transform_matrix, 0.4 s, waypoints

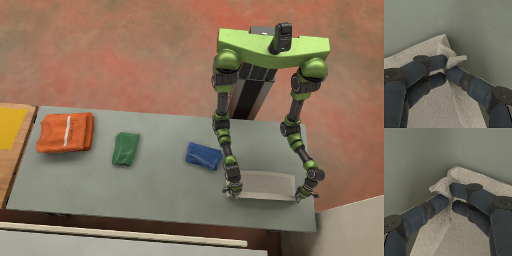R 629 -79 893, 13 0 -99, -86 -49 -11, 0, tips 0 -8 141, 12 9 144, -12 11 145. L 608 331 892, 13 0 -99, 91 -40 12, 0, tips 0 6 141, 12 -9 145, -12 -8 144. Base. Camera 961 -328 2599, -40 -3 -91, -10 99 2
right matrix: 0.489 -0.862 0.132 0.629 -0.870 -0.494 -0.003 -0.079 0.068 -0.113 -0.991 0.893; gripper: 0.000; thumb: 0.000 -0.008 0.141; index: 0.012 0.009 0.144; middle: -0.012 0.011 0.145
left matrix: 0.396 0.909 0.131 0.608 0.917 -0.399 -0.003 0.331 0.049 0.121 -0.991 0.892; gripper: 0.000; thumb: 0.000 0.006 0.141; index: 0.012 -0.009 0.145; middle: -0.012 -0.008 0.144
base: 0.000 0.000 0.000

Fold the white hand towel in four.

right matrix: 0.475 -0.840 0.260 0.575 -0.870 -0.493 -0.003 -0.084 0.131 -0.225 -0.966 0.889; thumb: 0.000 0.009 0.133; index: 0.012 -0.004 0.138; middle: -0.012 -0.003 0.138
left matrix: 0.388 0.887 0.251 0.553 0.917 -0.399 -0.006 0.327 0.095 0.232 -0.968 0.889; thumb: 0.000 -0.009 0.133; index: 0.012 0.005 0.138; middle: -0.012 0.006 0.137
